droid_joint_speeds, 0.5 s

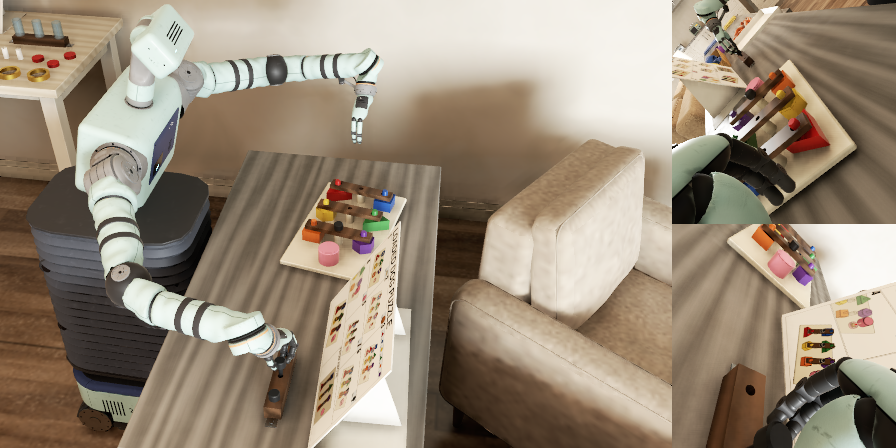R joints 48 75 -19 55 143 -104 -45, 543 -515 77, 0 0 -100, 46 89 0, 17, tips 13 25 104, 18 55 105, 3 54 105. L joints 70 63 -32 66 145 -114 -35, 593 319 126, 0 0 -100, -1 100 0, 42, tips 12 -12 104, 18 -66 105, 3 -67 106. Torso joints 145. Base. Camera 814 -1521 1260, -12 78 -62, 99 16 1

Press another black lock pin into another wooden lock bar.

[0.26, 0.06, -0.09, 0.50, -0.03, 0.05, 0.57, 0.97, 0.000, 0.000, 0.000, 0.000, 0.000, 0.000, 0.000, 0.000, 0.000, 0.00, 0.00, 0.00, -0.01, 0.00, 0.00, 0.00, 0.47, 0.000, 0.000, 0.000, 0.000, 0.000, 0.000, 0.000, 0.000, 0.000, 0.000, 0.000, 0.000, 0.000]
